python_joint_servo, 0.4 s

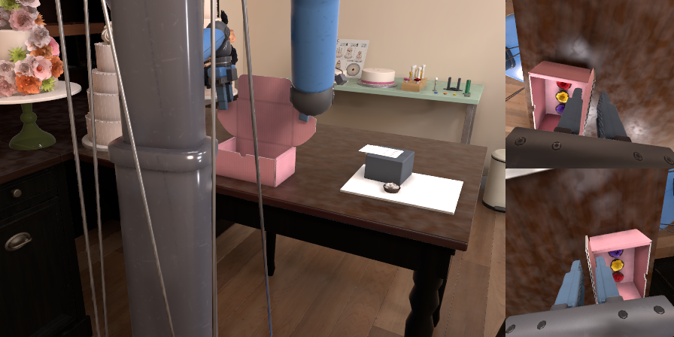R joints -4 14 99 9 -111 -69, 517 -157 987, 3 14 -99, -97 24 1, 21. L joints -8 28 78 8 -107 -93, 584 111 987, -4 -13 -99, 97 -24 -1, 24. Torso joints 793. Base. Camera -796 -325 1313, 91 23 -35, 25 -97 1
right.servo_j([-0.063, 0.251, 1.734, 0.149, -1.943, -1.204])
right.gripper.move(0.021)
left.servo_j([-0.146, 0.492, 1.363, 0.142, -1.876, -1.628])
left.gripper.move(0.024)
torso.move(0.793)
base.move(0.000, 0.000, 0.000)

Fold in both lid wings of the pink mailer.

right.servo_j([-0.063, 0.251, 1.736, 0.149, -1.944, -1.204])
right.gripper.move(0.015)
left.gripper.move(0.016)
